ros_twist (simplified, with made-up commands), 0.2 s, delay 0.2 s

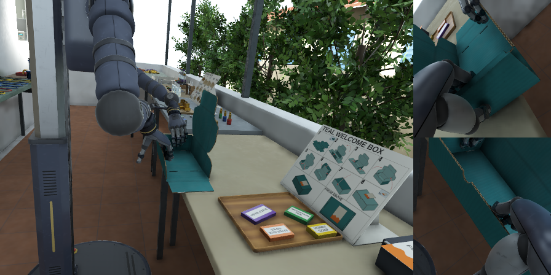R 226 -94 850, -10 11 -99, 90 43 -5, 96, tips 16 -12 123, 21 108 123, 4 106 125, -12 107 122, -28 102 103. L 367 117 835, 12 -16 -98, 11 98 -15, 3, tips 15 -45 121, 22 -64 125, 4 -64 125, -13 -64 122, -27 -66 109. Base. Camera 36 -1048 1234, 37 89 -28, 93 -35 11

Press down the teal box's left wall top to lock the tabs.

right_twist: {linear: {x: 0.001, y: 0.002, z: 0.011}, angular: {x: 0.00, y: 0.00, z: -0.05}}
right_gripper: {position: 0.096}
right_thumb: {thumb_x: 0.000, thumb_y: 0.000, thumb_z: 0.000}
right_index: {index_x: 0.000, index_y: 0.000, index_z: 0.000}
right_middle: {middle_x: 0.000, middle_y: 0.000, middle_z: 0.000}
right_ring: {ring_x: 0.000, ring_y: 0.000, ring_z: 0.000}
right_little: {little_x: 0.000, little_y: 0.000, little_z: 0.000}
left_twist: {linear: {x: 0.000, y: 0.000, z: 0.000}, angular: {x: 0.00, y: 0.00, z: 0.00}}
left_gripper: {position: 0.000}
left_thumb: {thumb_x: 0.000, thumb_y: 0.000, thumb_z: 0.000}
left_index: {index_x: 0.000, index_y: 0.000, index_z: 0.000}
left_middle: {middle_x: 0.000, middle_y: 0.000, middle_z: 0.000}
left_ring: {ring_x: 0.000, ring_y: 0.000, ring_z: 0.000}
left_little: {little_x: 0.000, little_y: 0.000, little_z: 0.000}
cmd_vel: {linear: {x: 0.000, y: 0.000}, angular: {z: 0.00}}
